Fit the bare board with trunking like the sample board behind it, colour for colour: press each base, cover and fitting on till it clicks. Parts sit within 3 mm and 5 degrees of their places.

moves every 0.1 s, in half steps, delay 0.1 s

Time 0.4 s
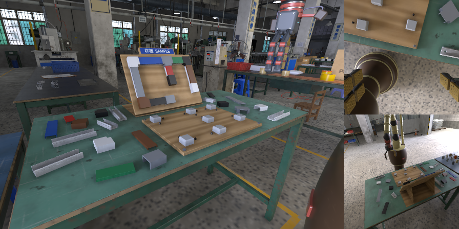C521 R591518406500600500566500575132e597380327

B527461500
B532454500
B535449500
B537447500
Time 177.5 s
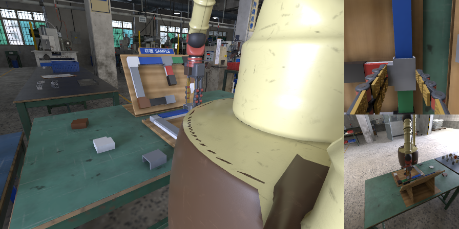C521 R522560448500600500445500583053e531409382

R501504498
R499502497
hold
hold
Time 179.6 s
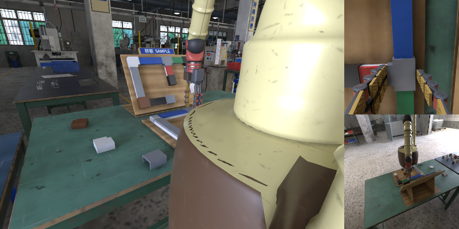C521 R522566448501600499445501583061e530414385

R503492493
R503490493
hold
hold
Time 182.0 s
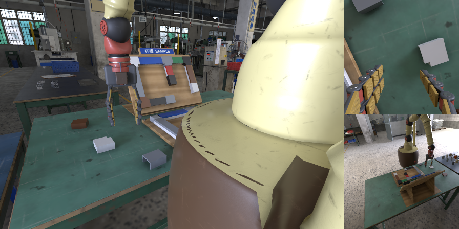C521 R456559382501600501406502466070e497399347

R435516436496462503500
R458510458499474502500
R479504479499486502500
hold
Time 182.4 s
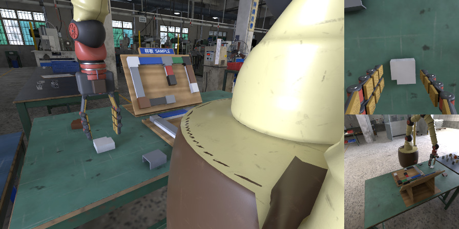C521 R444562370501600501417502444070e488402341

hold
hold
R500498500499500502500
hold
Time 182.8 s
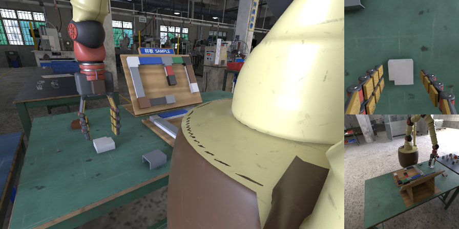C521 R443562370500600500418500443070e487402341

R503496499
R504498500
R504504502
R505512503
R505518503
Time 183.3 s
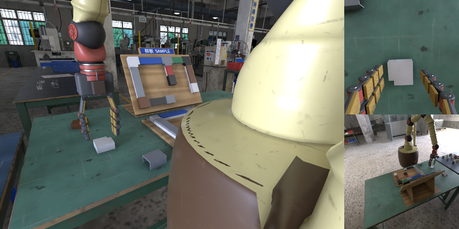C521 R443563370500600500418500443070e487402342

R504522502
R504518502
R504510500
R503502499
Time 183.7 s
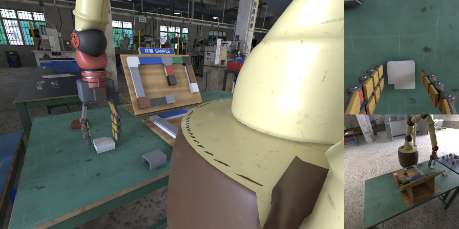C521 R444568370500600500418500443070e485405343

hold
hold
R502498501500500500460
R502498501500500500460
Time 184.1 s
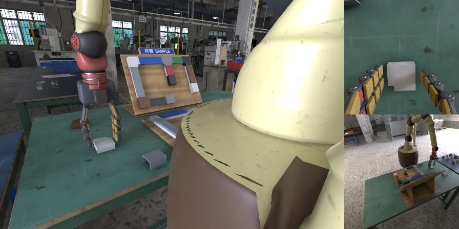C521 R444568370500600500418500443070e484406344

R502496501500500500460
hold
R504496500500500500460
R504498500500500500460
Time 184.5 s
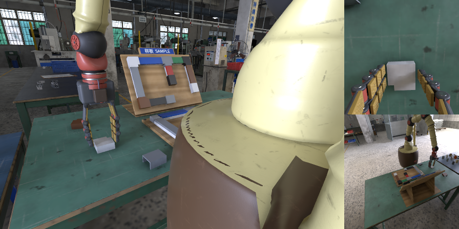C521 R444568370500600500418500443057e484406344

R502498501500500500460
R502498501500500500490
R502498501500500500490
R503498499500500500490
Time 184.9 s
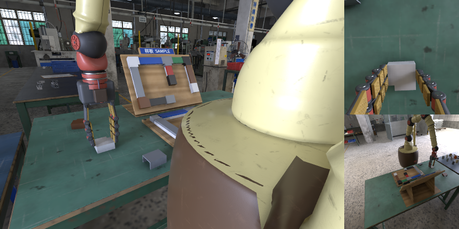C521 R444568370500600500418500443053e484406344

hold
hold
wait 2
R503484499
R504468502499502502500
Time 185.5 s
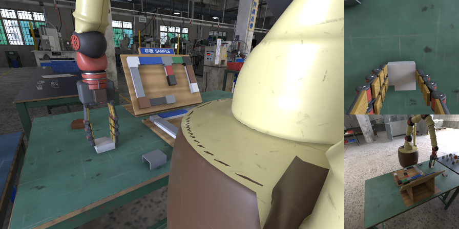C521 R444568370500600500418500443053e484406344

R506438505499504502500
R513422510500510500500
R522432528500526500500
R536460546498542499500
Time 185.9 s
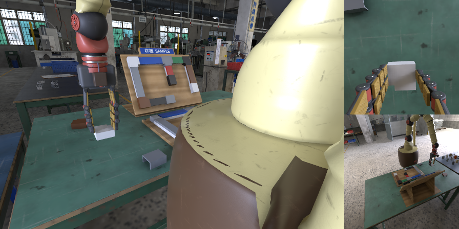C521 R445556372499600501415500448053e491399340

R544484562498552499500
R549494570501558498500
R554498569501562498500
R556496568503564499500
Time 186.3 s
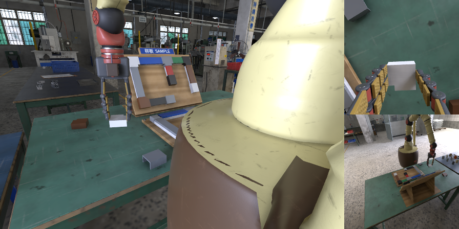C521 R454553385500600499401499485053e497396345

R556496568503564499500
R554498568501564498500
R554498569501564498500
R554500569503564499500
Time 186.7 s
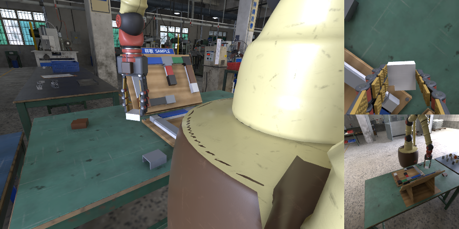C521 R466553399500600499405500532053e503397352

R554502569503562499500
R553506567501560498500
R546510562501556498500
R539514549503548499500
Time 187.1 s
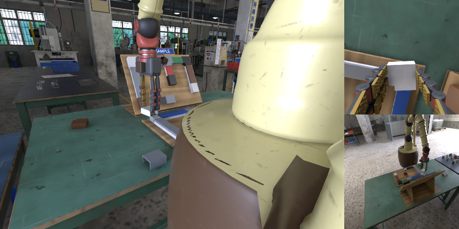C521 R476554414500600499429500571053e508399360

R525514532503530499500
R514514513503514499500
R505510504503506499500
R501508498
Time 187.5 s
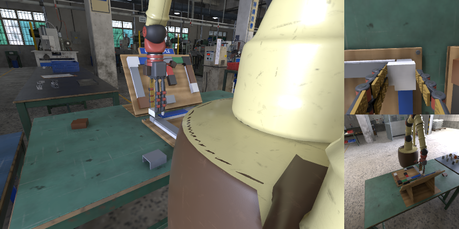C521 R481558420500600500445500583053e509402366

hold
R502500496
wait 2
R499500497
R499502497
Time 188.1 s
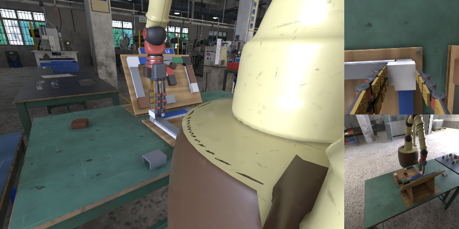C521 R481559420500600501445500584053e509403367

R499504497
R501504498500498500500
R501506498
R501506498500500500500
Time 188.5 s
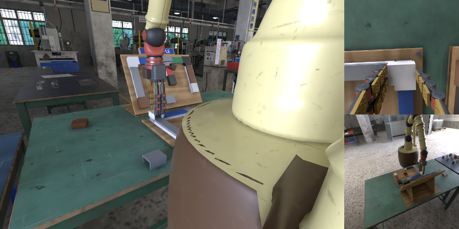C521 R481560420500600500445500583053e508404367

hold
hold
hold
R501506498
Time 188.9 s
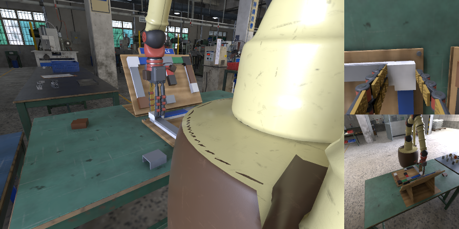C521 R481561420501600500445500583053e508405368

R501516498
R501522498
R501520498
R502516496
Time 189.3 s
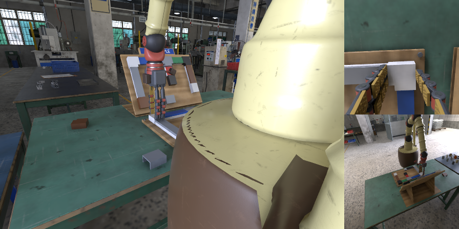C521 R481565420501600500445500583053e507407370

R502516496
R503520495
R503522495
hold
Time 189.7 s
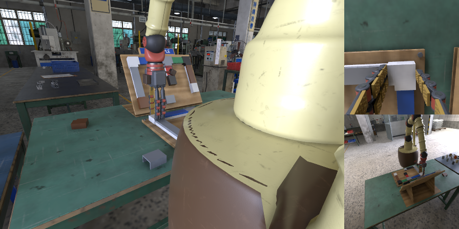C521 R481565421500600500445500583053e507408371

hold
R503520495500500500517
R502516496
R502512496
R502506496
R502500496
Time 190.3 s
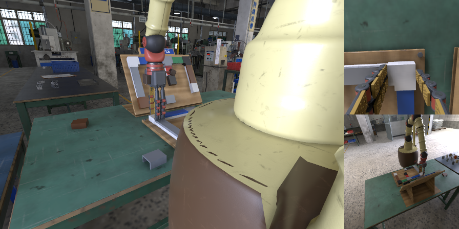C521 R481566421501600500445500583056e507408371

R503492493
hold
hold
hold
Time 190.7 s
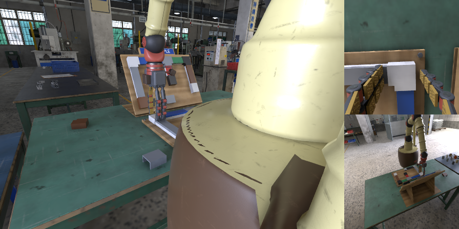C521 R481565420501600500445500583070e507408370

hold
hold
hold
R499486497
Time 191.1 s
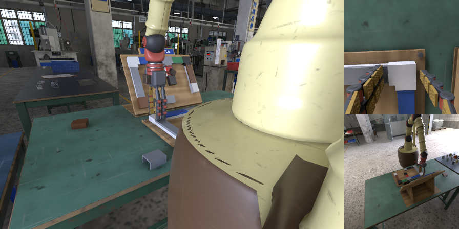C521 R481565420501600500445500583070e507407370

R495476497500504500500
R480464495500514500500
R461458493500528500500
R434468489500546500500
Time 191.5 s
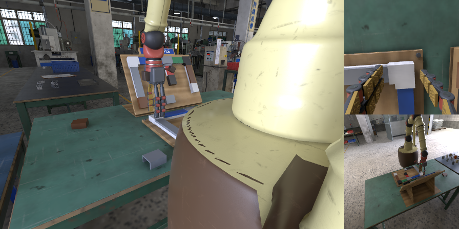C521 R479561420500600500448500586070e507405368

R416486487500558500500
R406498484500566500500
R401498484501568503500
R401496484501568503500
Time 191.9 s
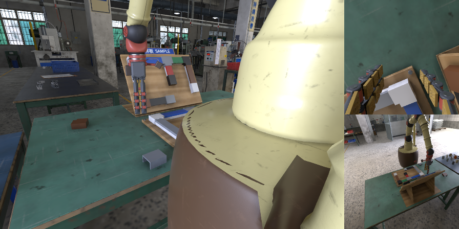C521 R462558418501600500486500599070e499406365

R404496483499570502500
R404496483499570502500
R403496485501570503500
R403498485501568503500
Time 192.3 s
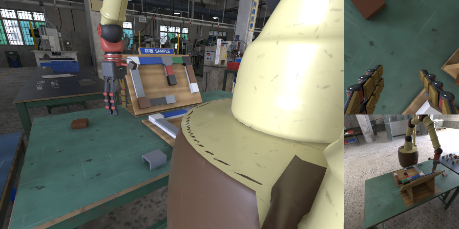C521 R441557415501600500537499593070e488410363

R403502485499568502500
R403508485498570504500
R407514485501568503500
R417516488501560503500
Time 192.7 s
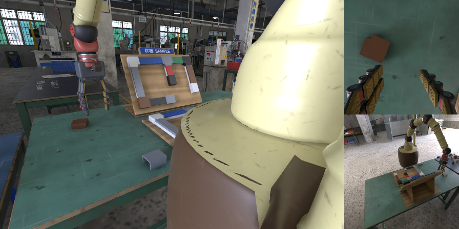C521 R420559412501600500578499563070e477417362

R430514489499550502500
R456508495498534504500
R479504497501518503500
hold
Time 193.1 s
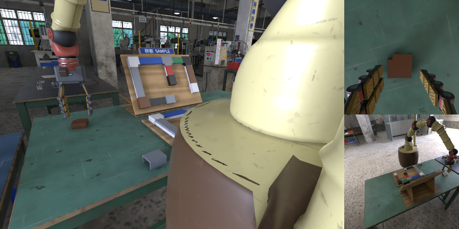C521 R404562410501600500595499530070e468424361

hold
R504496500499500502500
R502498501
hold
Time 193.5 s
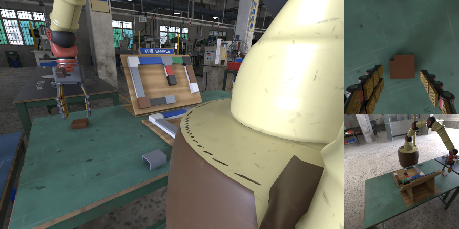C521 R404562409500600500596500527070e468425361

hold
R504502500
R505510503
R505520503
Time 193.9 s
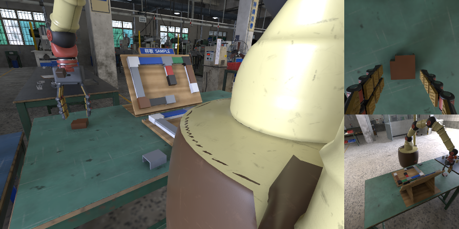C521 R403563410500600500596500527070e468425361

R503524504
R504518502
R504510500
R503502499
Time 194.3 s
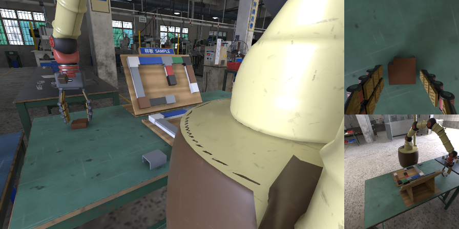C521 R404568410500600500596500527070e467428363

hold
R502496501
R504498500500500500460
R504498500500500500460
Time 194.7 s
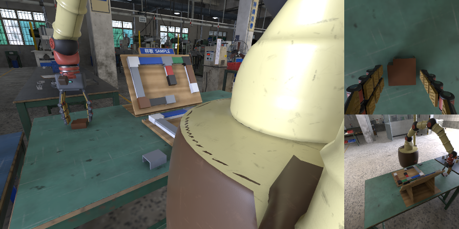C521 R404569410500600500596500527070e466429363

R503496499500500500460
hold
R502496501
R502496501499500502460
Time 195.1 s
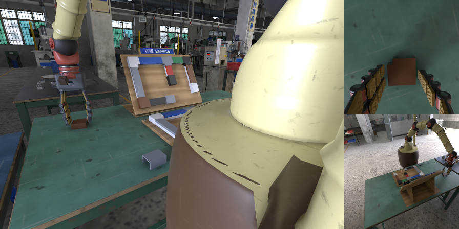C521 R404569410500600500596500527060e466429363

R502496501499500502460
R504496500500500500490
R504496500500500500490
R503496499502500501490
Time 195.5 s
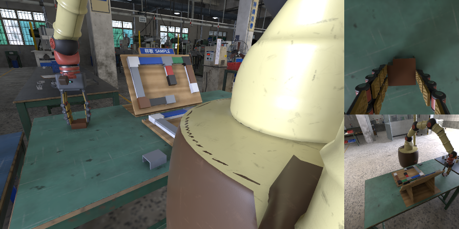C521 R404569410500600500596500527053e467429363

hold
R503498499500500500500
hold
hold
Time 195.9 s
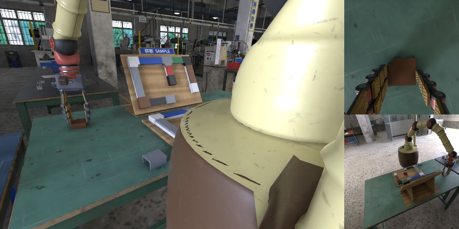C521 R404569410500600500596500527053e467428362

hold
hold
R502484501
R504466500
R512436497500504500500
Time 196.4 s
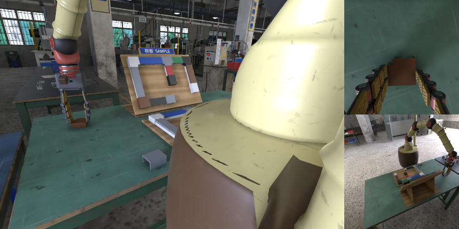C521 R404567410500600500596500527053e467428362

R526420492500508500500
R554432484500518500500
R587460475498528499500
R613484467498536499500
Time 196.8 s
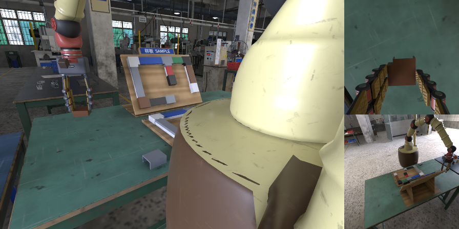C521 R412554408499600501598500517053e473417359

R623492465498540499500
R629498461498542499500
R629496461499544497500
R629496461499544497500
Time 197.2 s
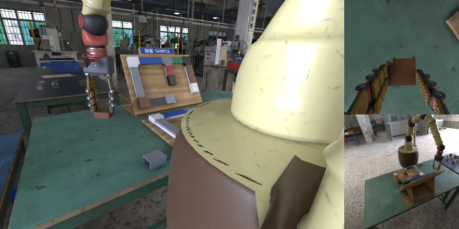C521 R438553400499600500599501488053e487405354

R629498461499544497500
R629498461498542499500
R629498461498542499500
R631498462499544497500
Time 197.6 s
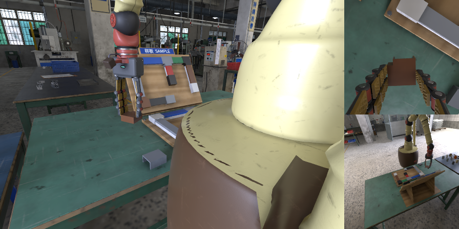C521 R465553391498600500590501457053e502396349

R631500462499544497500
R629504461499544497500
R627508460499542497500
R614510465499538497500
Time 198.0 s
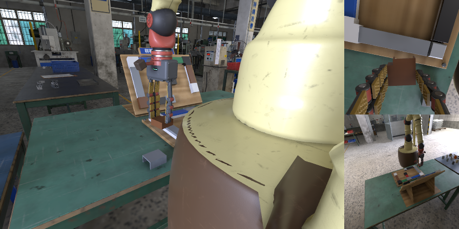C521 R492554383498600500571501430053e516391345

R595514472499532497500
R562516481500520496500
R531514490502510496500
R511512496e498510508
